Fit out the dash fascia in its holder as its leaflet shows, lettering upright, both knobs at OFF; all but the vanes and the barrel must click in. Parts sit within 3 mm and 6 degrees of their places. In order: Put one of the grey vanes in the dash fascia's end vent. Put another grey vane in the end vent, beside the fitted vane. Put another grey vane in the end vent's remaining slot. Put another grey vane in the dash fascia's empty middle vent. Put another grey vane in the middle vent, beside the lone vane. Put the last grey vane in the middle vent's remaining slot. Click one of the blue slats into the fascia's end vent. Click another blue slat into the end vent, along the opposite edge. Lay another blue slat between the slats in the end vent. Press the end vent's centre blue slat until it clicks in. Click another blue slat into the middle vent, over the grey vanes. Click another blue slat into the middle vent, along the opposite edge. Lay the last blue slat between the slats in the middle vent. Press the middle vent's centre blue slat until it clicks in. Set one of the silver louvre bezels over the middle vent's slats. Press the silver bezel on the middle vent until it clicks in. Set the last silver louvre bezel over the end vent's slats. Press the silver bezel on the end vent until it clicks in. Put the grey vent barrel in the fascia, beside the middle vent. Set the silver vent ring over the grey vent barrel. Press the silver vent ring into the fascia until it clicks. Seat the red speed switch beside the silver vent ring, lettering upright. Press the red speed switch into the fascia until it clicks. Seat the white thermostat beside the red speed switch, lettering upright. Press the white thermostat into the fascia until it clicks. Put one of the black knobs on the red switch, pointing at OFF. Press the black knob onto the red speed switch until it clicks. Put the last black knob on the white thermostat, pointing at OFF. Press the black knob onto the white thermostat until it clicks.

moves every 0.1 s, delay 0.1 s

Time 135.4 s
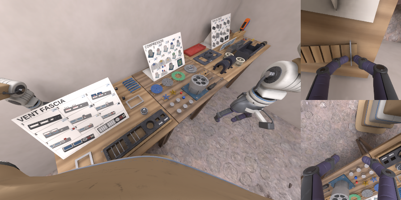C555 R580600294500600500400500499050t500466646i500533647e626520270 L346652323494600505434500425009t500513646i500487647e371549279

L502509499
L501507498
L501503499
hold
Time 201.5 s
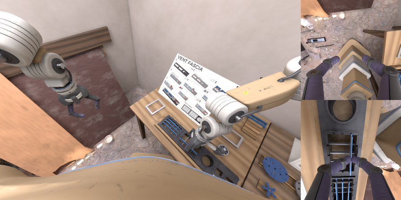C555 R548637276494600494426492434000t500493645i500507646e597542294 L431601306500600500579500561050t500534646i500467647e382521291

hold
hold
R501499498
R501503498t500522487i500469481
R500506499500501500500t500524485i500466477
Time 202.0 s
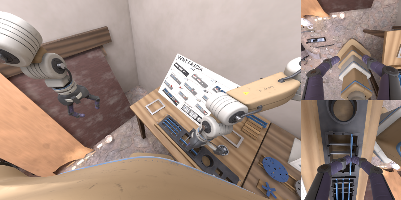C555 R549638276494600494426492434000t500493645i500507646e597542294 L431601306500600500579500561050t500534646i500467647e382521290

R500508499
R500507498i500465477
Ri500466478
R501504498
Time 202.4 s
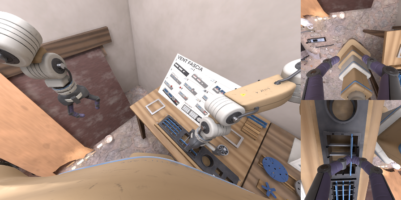C555 R549640276494600494425492434000t500494645i500507645e597544294 L431601306500600500579500561050t500534646i500467647e382521291

R501500498i500465477
R501496498
R501496498
hold
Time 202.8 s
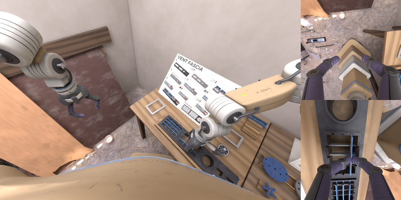C555 R549639276494600494425492434000t500494645i500507646e598544294 L431601306500600500579500561050t500534646i500467647e383521291

hold
Rt500513494i500481490
Rt500501500i500499500
Rt500498500i500502500
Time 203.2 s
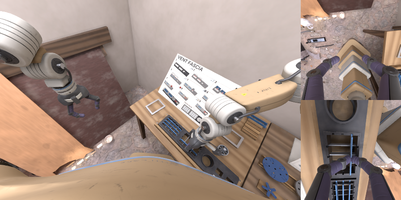C555 R549639276494600494425492434000t500493645i500507646e598544294 L431601305500600500579500561050t500534646i500467647e382520290

Rt500497499i500503500
hold
hold
Rt500499500i500501500
Rt500498501i500502500
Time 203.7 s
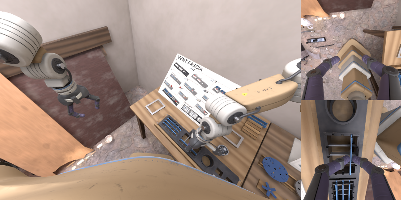C555 R549639276494600494425492434004t500489645i500510646e598544294 L431601306500600500579500561050t500534646i500467647e382521290

hold
Rt500498501
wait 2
R501489499502500498500
R505481500504500496500
R522482505505499495500
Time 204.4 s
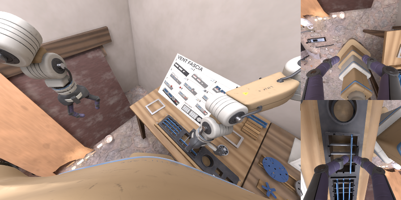C555 R549636276496600496425494434008t500487646i500512646e596542294 L431601306500600500579500561050t500534646i500467647e382521290

R542488511503498496500
R557494515
R562499516500499500500e564493458
R561501517501498500500e555495454
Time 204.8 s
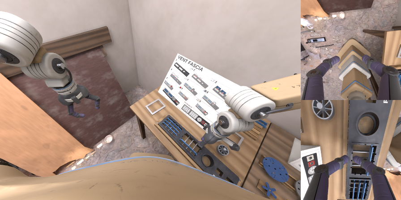C555 R567632281500600499426499433008t500487646i500512646e610536288 L431601306500600500579500561050t500534646i500467647e383521291

R561501517e546497453
R561500517501498499500e537499454
R559500516500498500500e528504459
R560501516500498500500
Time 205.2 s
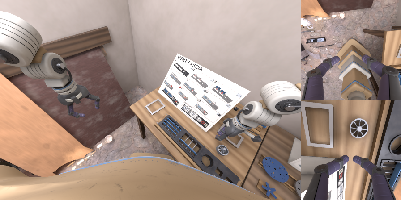C555 R592633289499600500428500431008t500487646i500512646e629534268 L431600306500600500579500561050t500534646i500467647e382520291

R560500517501498499500
R559501516501498499500
R556500515500498499500
R548500513500498499500
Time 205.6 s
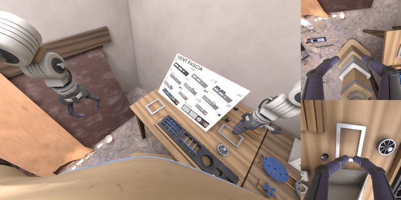C555 R617634296498600500429499429008t500487646i500512646e637536255 L431600306500600500579500561050t500534646i500467647e382520291

R536500511
R527500508501499498500
R517499505
R509498502
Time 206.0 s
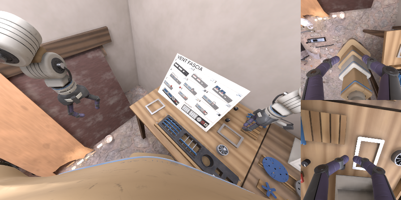C555 R631634300499600500431499428008t500487646i500512646e637537254 L431600306500600500579500561050t500534646i500467647e382520291

hold
hold
hold
hold
hold
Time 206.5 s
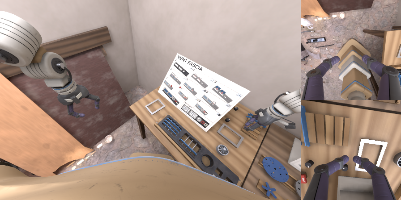C555 R633634300500600500431500428008t500487646i500512646e637537254 L431600306500600500579500561050t500534646i500467647e382520291

R497498500
hold
hold
hold
B503500501
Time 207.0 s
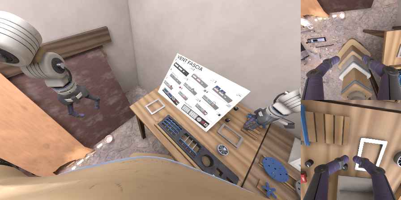C555 R632634301500600500431500428008t500487646i500512646e637537254 L431600306500600500579500561050t500534646i500467647e382520291

B510501501
B518502500
B522503500
B518502500
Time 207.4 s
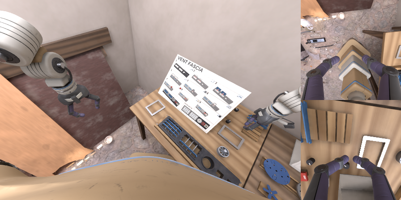C555 R632634301500600500431500428008t500487646i500512646e637537256 L431600306500600500579500561050t500534646i500467647e382521292

hold
hold
hold
hold
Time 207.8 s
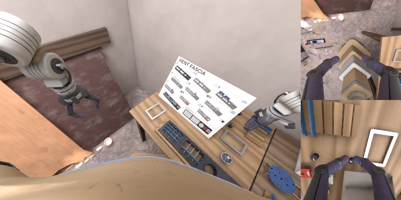C555 R632634300500600500431500428008t500487646i500512646e637536252 L431600305500600500579500561050t500534646i500467647e382520289

hold
hold
hold
hold
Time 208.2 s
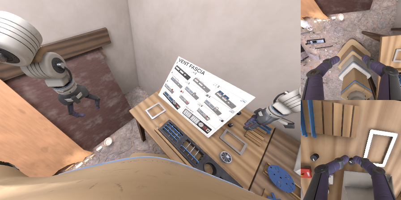C555 R632634301500600500431500428008t500487646i500512646e637537254 L431601306500600500579500561050t500534646i500467647e382520290

R507497499
R517496501500501500500
R530495503500503500500
R541494503500503500500
